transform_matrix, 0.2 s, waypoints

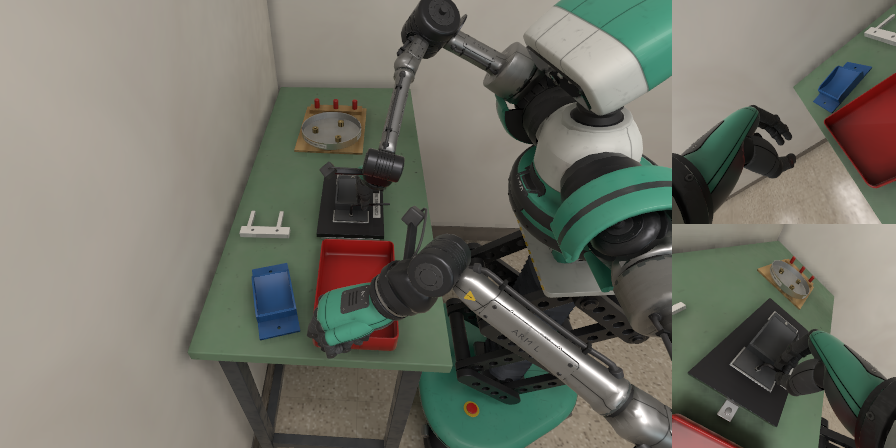R 441 -75 70, 3 -3 -100, 10 -99 3, 0, tips 14 38 124, 23 53 125, 6 53 125, -10 43 56, -22 41 51. L 464 332 168, 0 1 -100, -100 1 0, 21, tips 15 -29 124, 24 -65 125, 6 -64 125, -10 -40 66, -22 -39 60. Base. Camera 448 622 695, 6 -70 -71, -100 -7 -2
right matrix: 0.995 0.099 0.033 0.441 0.100 -0.995 -0.029 -0.075 0.030 0.032 -0.999 0.070; gripper: 0.000; thumb: 0.014 0.038 0.124; index: 0.023 0.053 0.125; middle: 0.006 0.053 0.125; ring: -0.010 0.043 0.056; little: -0.022 0.041 0.051
left matrix: -0.008 -1.000 -0.001 0.464 -1.000 0.008 0.005 0.332 -0.005 0.002 -1.000 0.168; gripper: 0.021; thumb: 0.015 -0.029 0.124; index: 0.024 -0.065 0.125; middle: 0.006 -0.064 0.125; ring: -0.010 -0.040 0.066; little: -0.022 -0.039 0.060
base: 0.000 0.000 0.000

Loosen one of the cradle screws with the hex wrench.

right matrix: 0.915 0.400 0.040 0.445 0.401 -0.916 -0.018 -0.083 0.029 0.033 -0.999 0.070; thumb: 0.015 0.054 0.118; index: 0.022 0.045 0.122; middle: 0.005 0.045 0.121; little: -0.021 0.041 0.052
left matrix: 0.000 -1.000 0.000 0.464 -1.000 0.000 0.000 0.332 0.000 0.000 -1.000 0.169; index: 0.024 -0.064 0.125; middle: 0.006 -0.065 0.125
base: 0.000 0.000 0.001
